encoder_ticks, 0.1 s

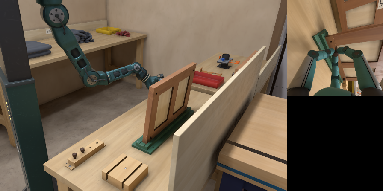R joints 7 17 82 -27 -58 99, 582 -230 871, 27 -92 -29, -61 -39 68, 9, tips 0 -11 151, 12 7 151, -11 6 152. Torso joints 657. Base. Camera -242 -1106 1422, 54 73 -43, 81 -58 3
2123,2246,2985,1746,1386,3174,9,0,-11,151,12,7,151,-11,6,152,657,0,0,2048

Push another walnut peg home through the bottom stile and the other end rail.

2126,2249,2956,1740,1411,3185,26,0,13,135,-23,-10,121,25,-11,121,656,0,0,2048
